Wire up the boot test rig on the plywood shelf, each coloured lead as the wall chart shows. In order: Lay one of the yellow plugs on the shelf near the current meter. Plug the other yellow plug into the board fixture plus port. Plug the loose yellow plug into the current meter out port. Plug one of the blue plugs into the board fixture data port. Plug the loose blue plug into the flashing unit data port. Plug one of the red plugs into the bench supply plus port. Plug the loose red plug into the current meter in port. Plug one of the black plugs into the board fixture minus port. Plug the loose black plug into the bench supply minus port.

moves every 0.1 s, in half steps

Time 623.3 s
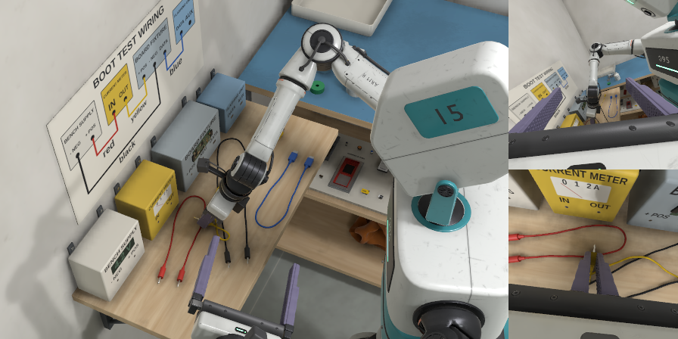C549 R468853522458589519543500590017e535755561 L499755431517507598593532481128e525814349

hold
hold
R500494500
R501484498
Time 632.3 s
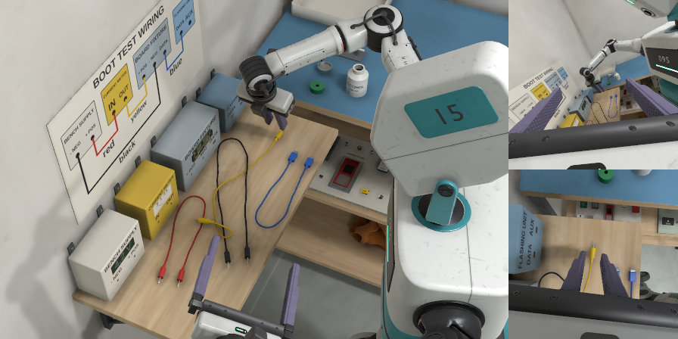C549 R513842589519592533587500450029e571764587 L499755431517507598593532481128e525814348

R505568511e502532506
R505554509e497528503
R504538505e499520502
R501526504
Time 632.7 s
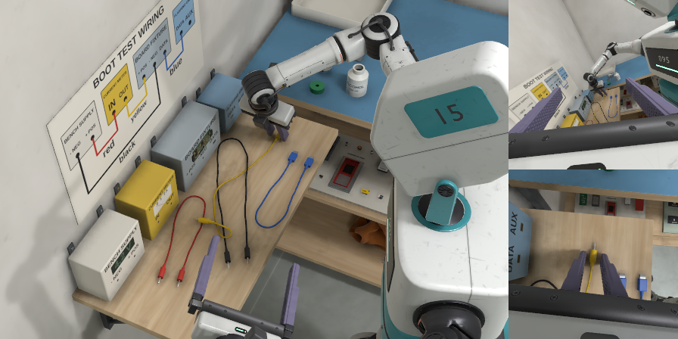C549 R514853591519592533587500450029e571770588 L499755431517507598593532481128e525814348

R501514502
hold
hold
R500498500500500500471
hold
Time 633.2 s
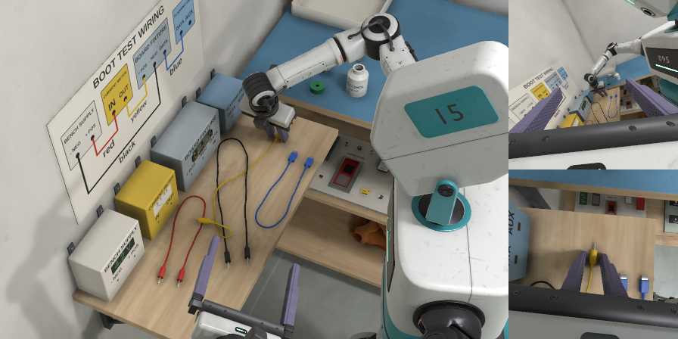C549 R514854591519593533587500450029e571771588 L499755431517507598593532481128e525814348

hold
hold
hold
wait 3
R500488500500498500500
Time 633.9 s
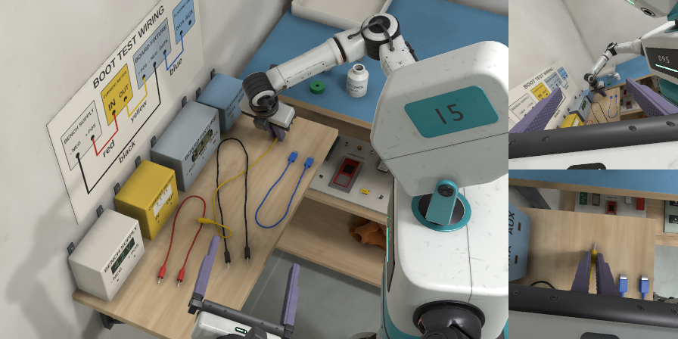C549 R514854591519593533587500450011e571771588 L499755431517507598593532481128e525814348

R498474499500492500500
R494456495500484500500
R488448489502476499500
R479460477502470499500
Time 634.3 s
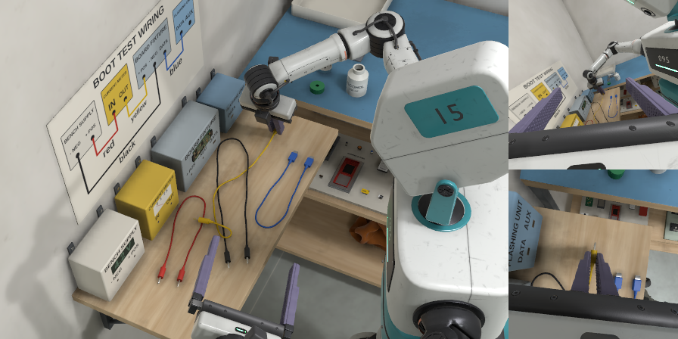C549 R512846590514592535592501460011e573769588 L499755431517507598593532481128e525814348

R471478465500466500500
R467488460499464498500
R465490460500462500500
R465490460498462501500
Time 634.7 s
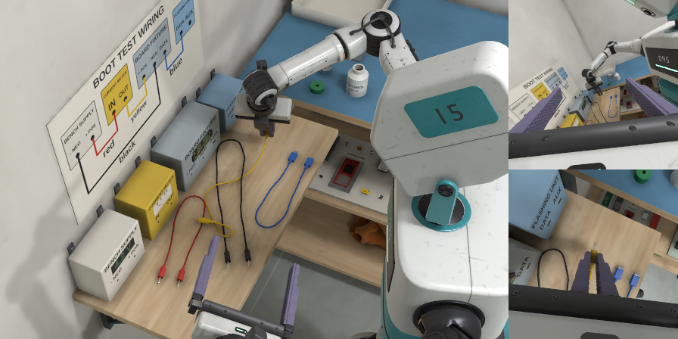C549 R506842582505592538599500487011e570767587 L499755431517507598593532481128e525814348

R467490460498462501500
R467492458500462500500e481488491
R465494458500462500500e480482489
R463494461498464501500e483488491
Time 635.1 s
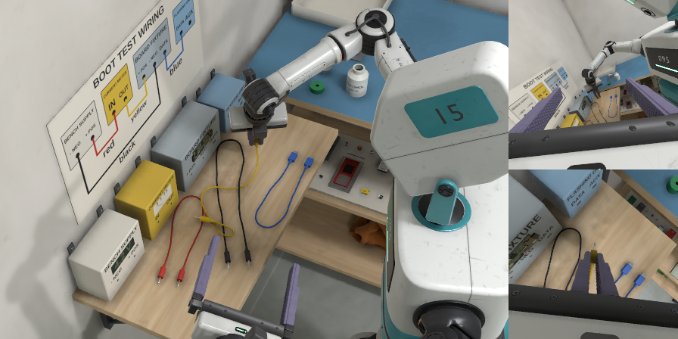C549 R498840573494592538599500516011e566765585 L499755431517507598593532481128e525814348

R463494461498464501500
R463498459500462500500
R463500459501462502500
R463502459499462502500
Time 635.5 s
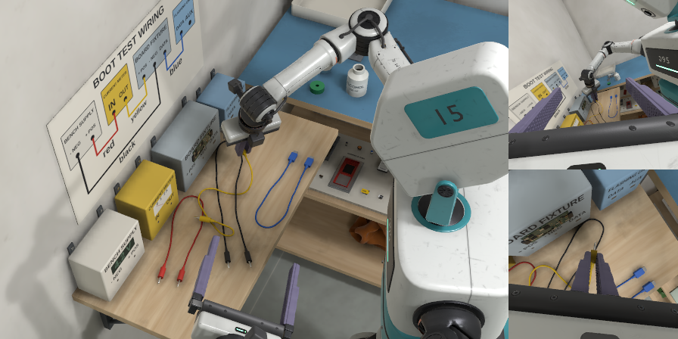C549 R490840564484592535591500542011e561764583 L499755431517507598593532481128e525814348

R461502459498462501500
R461504459500464500500
R461506459500464500500
R461506459501462502500
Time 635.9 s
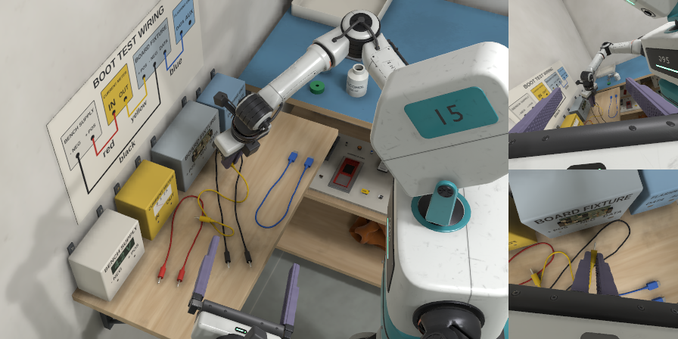C549 R481841555475592529575500566011e557763581 L499755431517507598593532481128e525814348

R463504461499462502500
R467508466498466501500e485496490
R469512472500468500500
R475518485500472500500
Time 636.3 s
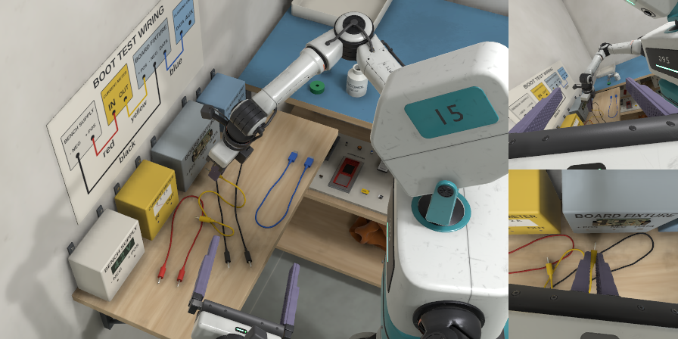C549 R474842548468592521555500583011e553763579 L499755431517507598593532481128e525814348

R480522497498478501500
R483520505499484502500
R485516505501490502500
R492510502
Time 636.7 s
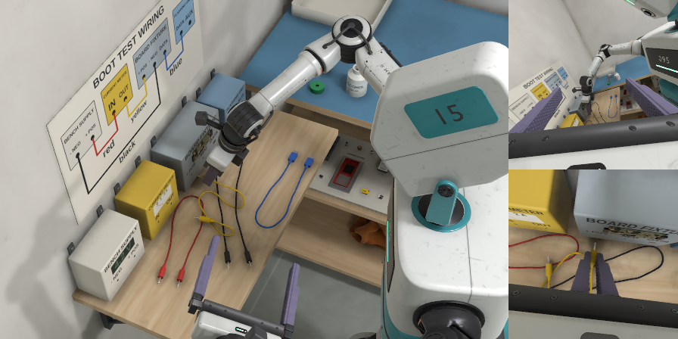C549 R470847548465592517544500590011e553765579 L499755431517507598593532481128e525814348

hold
hold
hold
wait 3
R498500501
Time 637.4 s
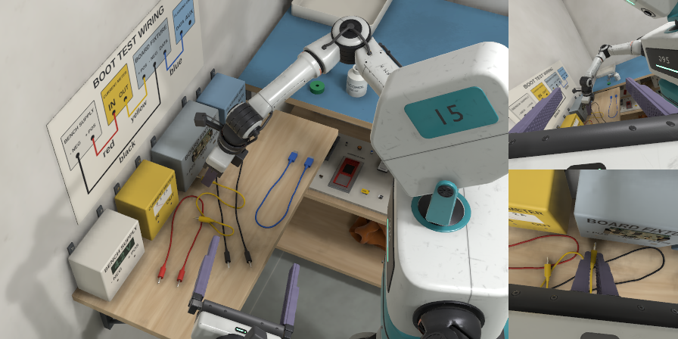C549 R470847548465592517544500590011e553766579 L499755431517507598593532481128e525814348

hold
R494500502499500498500
R491500505
R491500505
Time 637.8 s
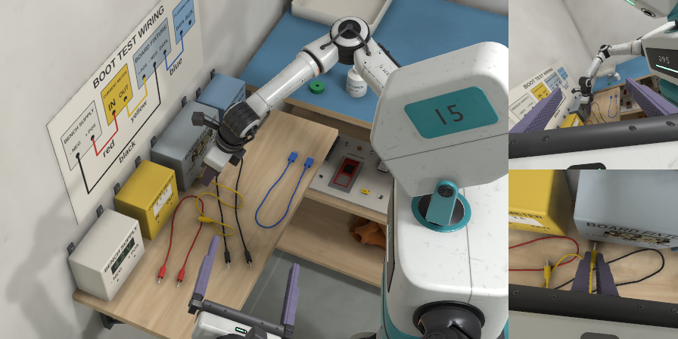C549 R469847549466593516544500590011e552766578 L499755431517507598593532481128e525814348

R491500505
R491498505
R491500505
R489500505
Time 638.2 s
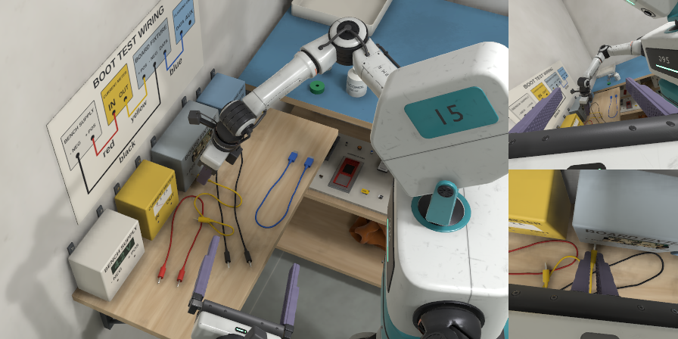C549 R467847550466593516544500590011e551766578 L499755431517507598593532481128e525814348

R489500505
R489500505
R489500505502500501500
R488500508
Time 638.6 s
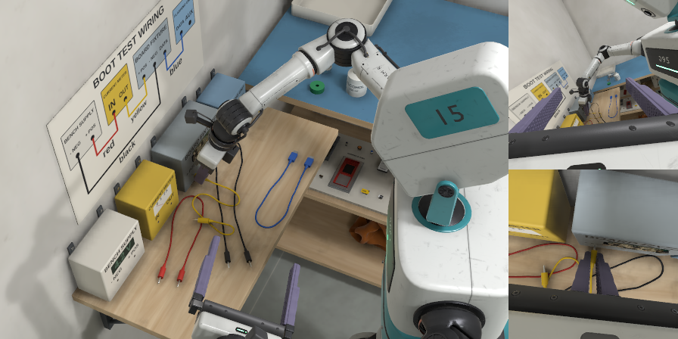C549 R465847551466593517544500590011e550766577 L499755431517507598593532481128e525814348

R486500508501500504500
R486500508
R484498509
R480498510
